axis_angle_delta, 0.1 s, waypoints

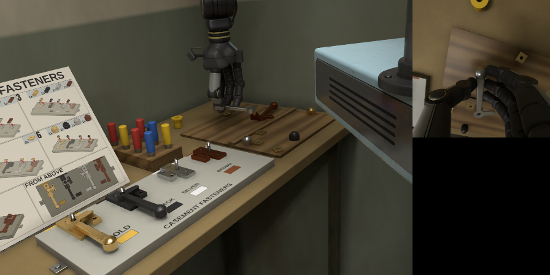R 728 323 83, 3 2 -100, 85 -52 1, 10, tips 0 -19 175, 30 16 178, 0 14 178, -30 14 178. Base. Camera -372 403 401, 94 -1 -35, -6 -99 -11

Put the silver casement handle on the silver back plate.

position: -7.3 1.6 1.5; rotation: -0.05 -0.01 1.00 35.3; gripper: 0.0; thumb: 0.0 2.3 -1.0; index: 0.0 -1.2 -0.5; middle: 0.0 -1.3 -0.5; ring: 0.0 -1.2 -0.5
base: 0.0 0.0 0.0
